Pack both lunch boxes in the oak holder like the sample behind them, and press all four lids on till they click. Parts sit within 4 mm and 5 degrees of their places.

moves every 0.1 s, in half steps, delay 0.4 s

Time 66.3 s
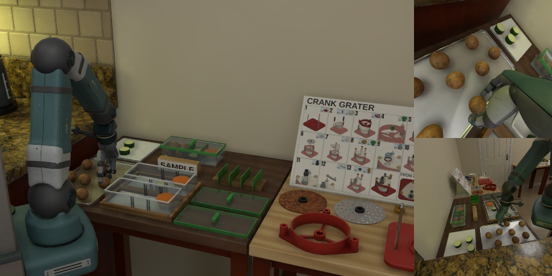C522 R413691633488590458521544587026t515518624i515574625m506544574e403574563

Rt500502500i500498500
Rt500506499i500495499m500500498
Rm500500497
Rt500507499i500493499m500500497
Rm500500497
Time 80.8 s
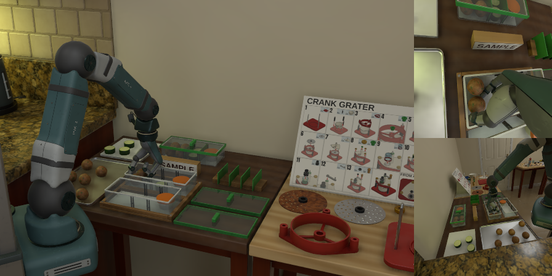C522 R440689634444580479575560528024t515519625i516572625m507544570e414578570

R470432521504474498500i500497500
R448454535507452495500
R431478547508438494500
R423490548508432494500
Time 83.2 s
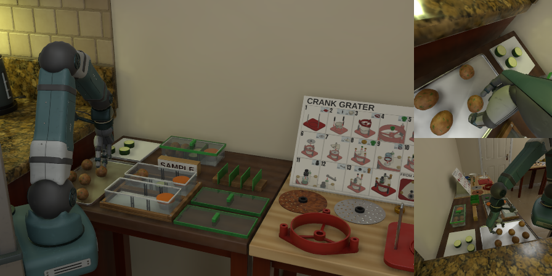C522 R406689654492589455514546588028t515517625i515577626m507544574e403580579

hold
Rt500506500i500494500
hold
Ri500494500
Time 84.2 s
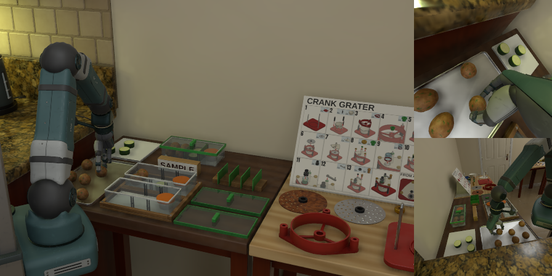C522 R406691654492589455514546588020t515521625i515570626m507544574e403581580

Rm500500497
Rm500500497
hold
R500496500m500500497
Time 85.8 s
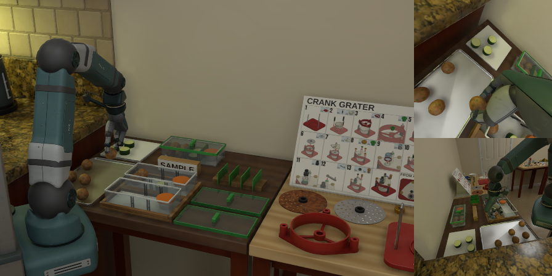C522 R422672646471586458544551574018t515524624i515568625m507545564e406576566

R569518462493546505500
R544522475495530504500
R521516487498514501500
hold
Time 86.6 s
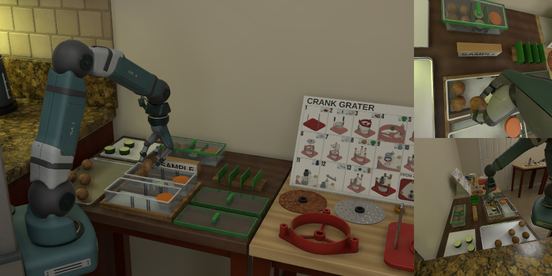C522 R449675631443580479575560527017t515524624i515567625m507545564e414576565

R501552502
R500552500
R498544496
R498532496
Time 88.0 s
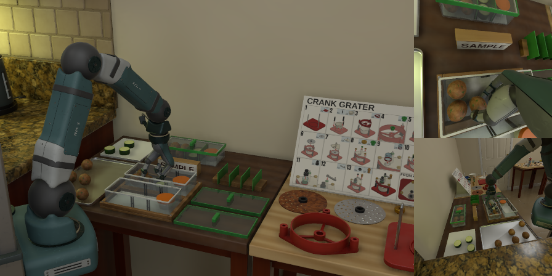C522 R449689631444580479575560528017t515524624i515568625m507545564e418579570

hold
Ri500503500
Ri499504500
hold
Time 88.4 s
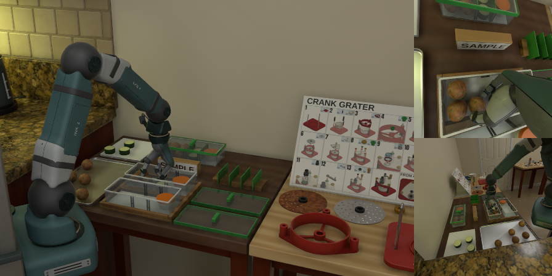C522 R449689631444580479575560528023t515519624i515571625m507545564e418579570

R503490501
R503470501i500504501
R499446509500496500500m500499502
R493426525502490499500i501500500m500499505
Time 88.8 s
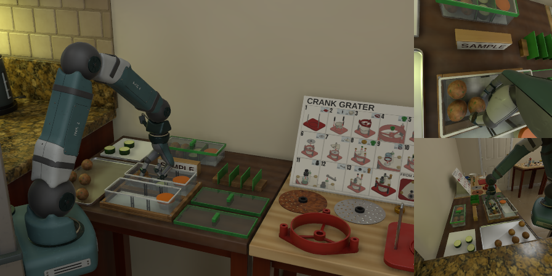C522 R449689631444580479575560528024t515519624i515572625m507545564e418579570

R483432553507482495500m500499507
R474458583510472493500m500500506
R467482601512464493500m499500505
R463496609514462492500
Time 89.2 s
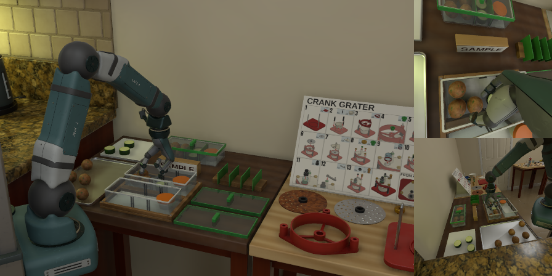C522 R449681632444580479575560529026t515519624i515576626m507544565e415577567

R461498608514462492500
R461500608514462492500m500500501
R462502610515462489500
R460500610515462489500
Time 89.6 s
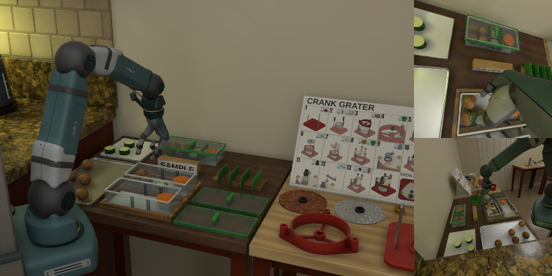C522 R444673649453584473569553549025t515519624i515575625m506543573e414580574

R459500608515462489500
R461500608515462489500
R461502608515462489500
R461502608517462489500
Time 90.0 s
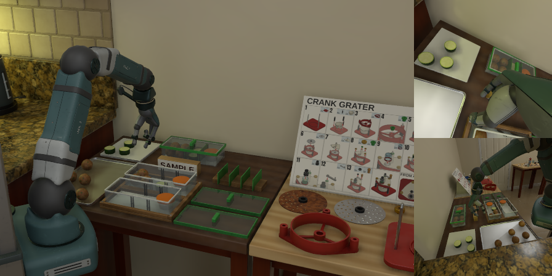C522 R437673672467590471555544571025t515519624i515575625m506543574e414586587

R461512603516464487500
R463524598514466487500
R471538580511474491500
R482546549508484494500
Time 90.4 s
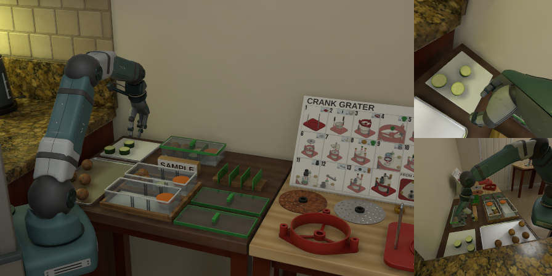C522 R431673692481594472538534586025t515519624i515575625m506543574e412593597

R491538521
R497520508504498498500
R499506503
hold
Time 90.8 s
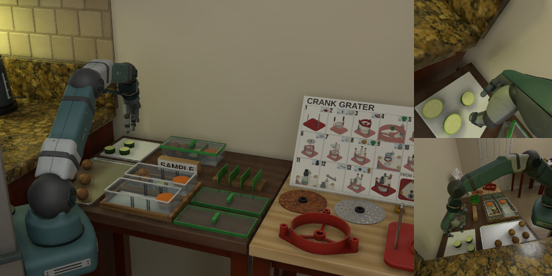C522 R424679713496597478517523596025t515519624i515575625m506543574e410608611

hold
hold
R499510498t500496500i500504500
R496518495
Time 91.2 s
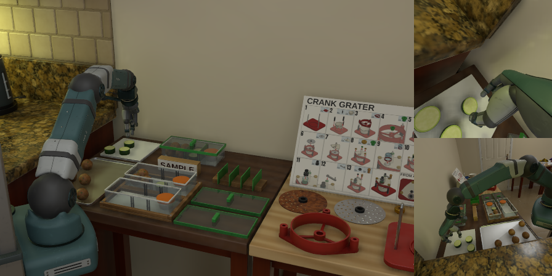C522 R423683715497598480516521597025t515519624i515575625m506543574e410609611

R496524495t500496500
R496526495
R497530497
R499528498
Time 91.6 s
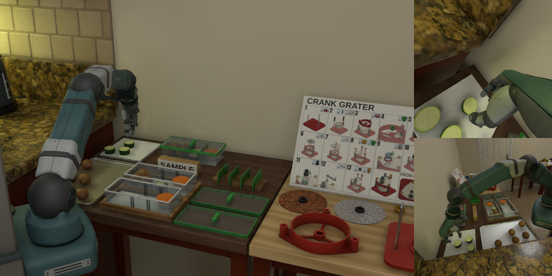C522 R423683715497598480516521597026t515518624i515576625m506543574e410609611

R500518500500500500500
hold
hold
Rt500506500i500495500
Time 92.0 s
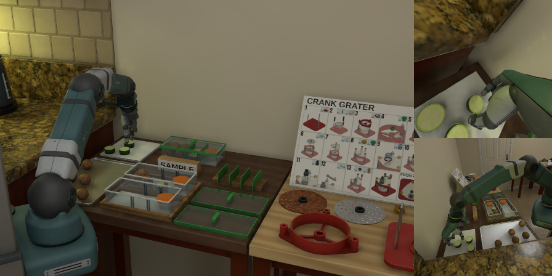C522 R422690714497598480516521597031t515515624i515579625m506543574e410610612

hold
Rt500506500
Rt500504500i500496500
Rt500504500i500496500
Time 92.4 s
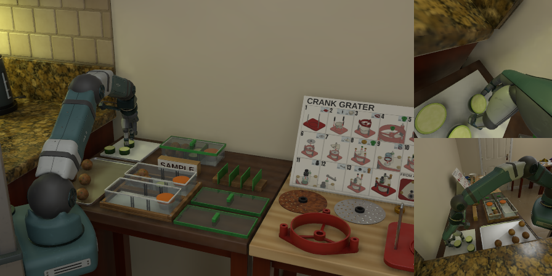C522 R422691714497598480516521597031t515515624i515579625m506543574e410610612

Rt501500500i500500501
Rt500504499i500497499m500500499
Rt501506499i501494499m500500497
R500498500t500506499
R500480500t500507499i500493499m500500497
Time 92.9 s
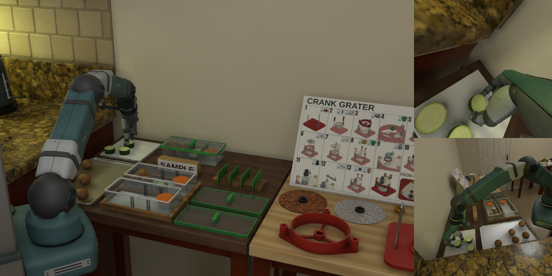C522 R422691714497598480516521597022t515521625i515573625m506543574e410610612

R502456499m500500497
R504428494499498498500i500494499m500500497
R508414484497492497500m500500497
R520426455490478491500
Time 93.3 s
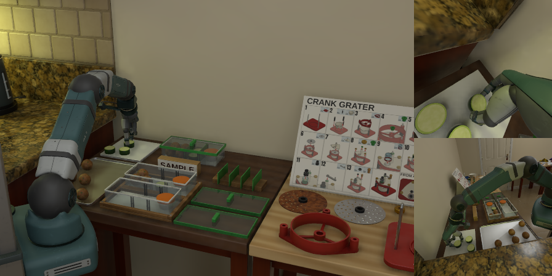C522 R422690714497598480516521597021t515522624i516572625m506543571e410610612

R535452422483466485500m500500497
R543478406480458484500
R545492401480454484500
R547500400479452485500m500501499
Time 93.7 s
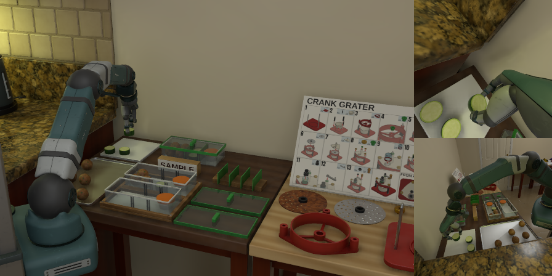C522 R423676712500598478512522597021t515522624i515572625m506543568e410606609

R548502397479452487500
R548502397478452490500
R548502397479452491500
R550502397480450493500
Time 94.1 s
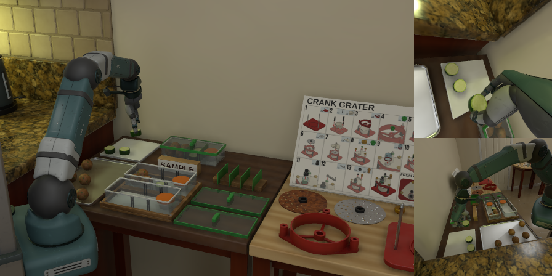C522 R434672689522592467482537591021t515522624i515572625m506544565e411593596

R549502395481450495500
R549502395480450498500
R550502397480450500500
R549504399481452501500
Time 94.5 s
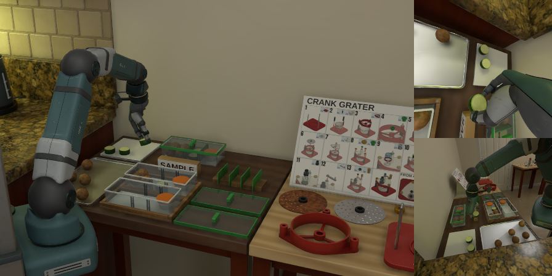C522 R444672668541585466456551574021t515522624i515572625m506544565e413585586

R546508403484456503500
R535516424488466503500
R523520451491476504500
R511516476494488502500
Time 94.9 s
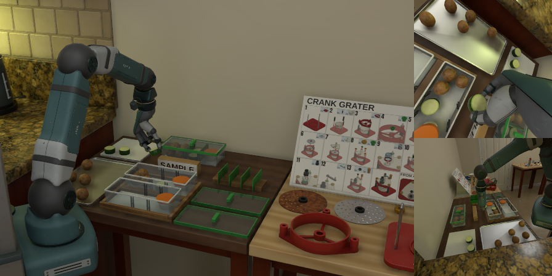C522 R453672649552581471437559550021t515522624i515572625m506544565e414581578

hold
hold
hold
R501520502
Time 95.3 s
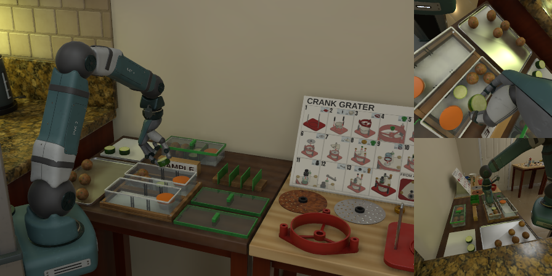C522 R460675635556580478426560530021t515522624i515572625m506544565e415578571

R501538502
R501550502
R501550502
R502544504
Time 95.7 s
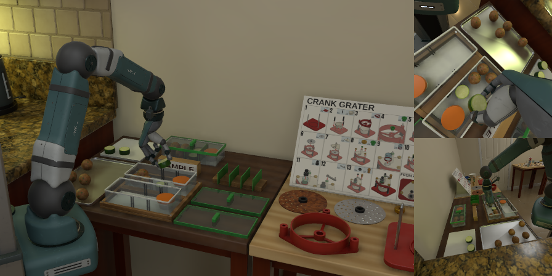C522 R460676635556580477426560530021t515522624i515572625m506544565e415579572

R500532504
R499518503
hold
hold
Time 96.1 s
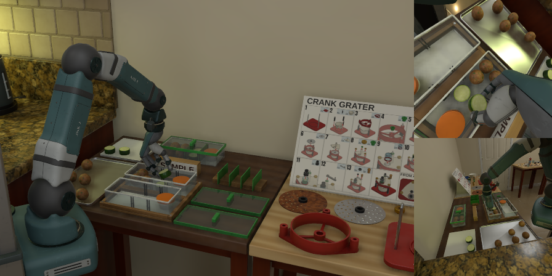C522 R460687636556580477426560530021t515522624i515572625m506544565e418581576

hold
Rt500503500i500497500
Rt499500500i500499500
Rt500498500i500502500
Rt500496500i500504500
Rt500493500i500507500m500500502
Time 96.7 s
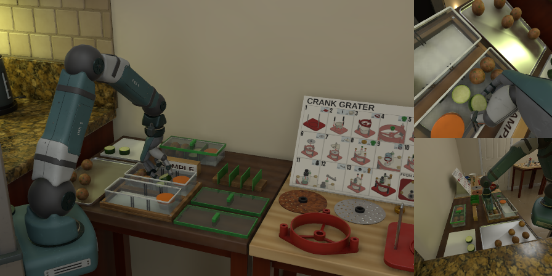C522 R460689636556580477426560530021t515522624i515572625m506544565e418582577

Ri500508500m500499505
Ri500508500m500500506
Rt501499500i500509500m500500506
Ri500509500m500500505
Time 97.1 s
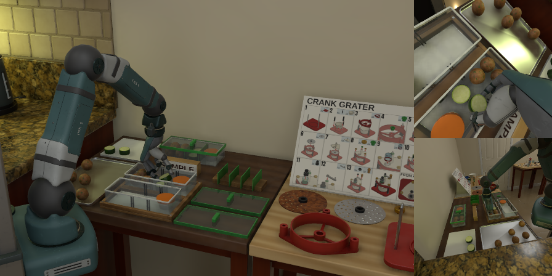C522 R460689636556580477426560530025t514519624i515574625m506544565e418582577

hold
R496494502i500509501
R491478504i500510501
R480466504
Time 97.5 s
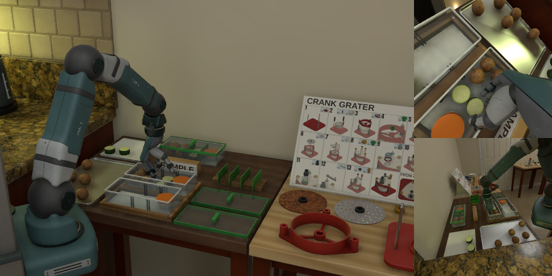C522 R460689636556580477426560530031t515514625i515576625m506544572e418582577

R471462504i500498500
R467472505i500494500
R469486509i500494500
R480498509
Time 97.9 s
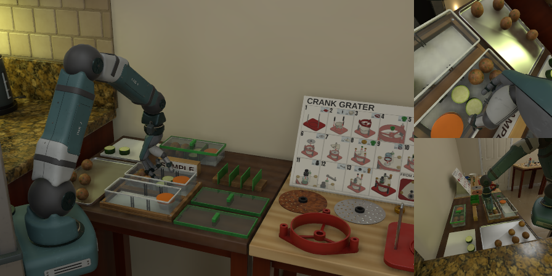C522 R459686637556580477426560530035t515514625i515585626m506544574e416581575

R491502504i500498500
hold
R500500500
hold
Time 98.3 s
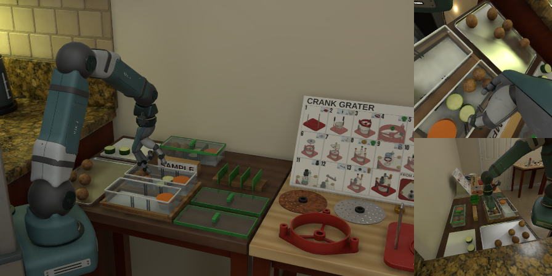C522 R453681638556580478426560530033t515514625i515581626m506544574e414579574

R498500501
R496500502
R494500502
hold
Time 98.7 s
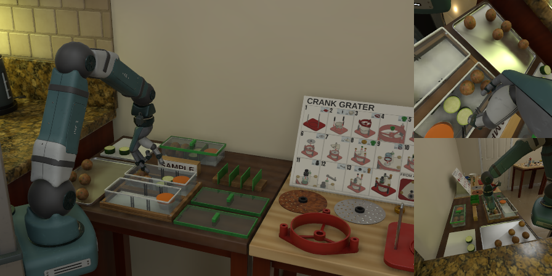C522 R452681638556580477426560530032t515514625i515579626m506544574e413579574

R500496500
R502488499
R502484499
hold
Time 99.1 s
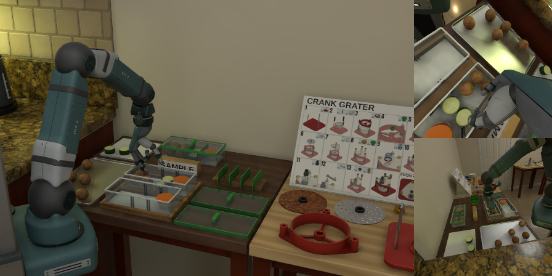C522 R451681639556580477426560530032t515514625i515579626m506544574e413579574

hold
hold
R493482505500512500500
R485468511498528501500
